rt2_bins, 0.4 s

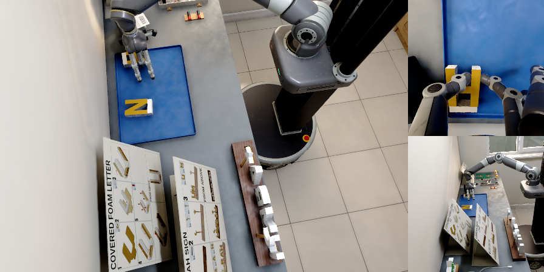R 722 -167 37, -7 5 -100, -7 100 5, 16, tips 0 -21 176, 30 114 165, 0 18 178, -30 113 166. Base. Camera 562 663 1125, -6 -35 -94, -99 15 0

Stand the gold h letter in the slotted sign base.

0 127 128 156 128 128 128 254 128 128 128 128 128 128 128 128 128 128 128 128 128 128 128
